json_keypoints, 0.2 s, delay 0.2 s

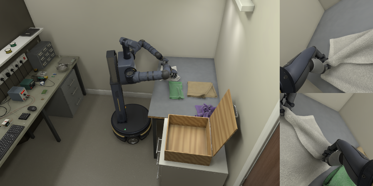R 543 52 27, 0 0 -100, 89 45 0, 1, tips 15 38 125, 22 54 126, 4 54 127, -13 48 122, -27 49 109. L 500 272 31, 0 0 -100, -90 -44 0, 0, tips 15 -37 125, 21 -52 126, 5 -51 127, -12 -47 122, -28 -49 110. Base. Camera 105 -1837 1517, 2 75 -67, 99 -8 -7
{"right": {"points": [542.7, 52.2, 146.9, 533.7, 47.4, 26.9, 552.1, 56.6, 26.9], "thumb": [15.4, 38.2, 125.4], "index": [22.0, 54.0, 126.4], "middle": [3.8, 53.5, 126.6], "ring": [-13.0, 47.6, 121.7], "little": [-27.4, 49.0, 109.3]}, "left": {"points": [499.5, 272.0, 150.9, 490.6, 267.6, 30.9, 508.6, 276.4, 30.9], "thumb": [15.3, -37.5, 125.1], "index": [21.3, -51.7, 126.1], "middle": [5.0, -50.7, 126.7], "ring": [-12.3, -46.6, 121.7], "little": [-27.6, -49.2, 109.6]}, "base": [0.0, 0.0, 0.000]}

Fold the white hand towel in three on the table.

{"right": {"points": [545.6, 44.2, 173.6, 536.5, 39.7, 53.6, 555.1, 48.4, 53.6], "thumb": [21.0, 80.9, 101.7], "index": [18.6, 29.7, 114.3], "middle": [4.9, 40.4, 119.5], "ring": [-12.9, 48.0, 121.5], "little": [-27.4, 49.8, 109.2]}, "left": {"points": [517.6, 269.6, 178.7, 508.4, 266.2, 58.7, 527.2, 273.0, 58.8], "thumb": [20.7, -78.9, 102.3], "index": [18.4, -27.7, 113.9], "middle": [5.0, -36.2, 118.7], "ring": [-12.3, -47.3, 121.7], "little": [-27.6, -49.5, 109.6]}}
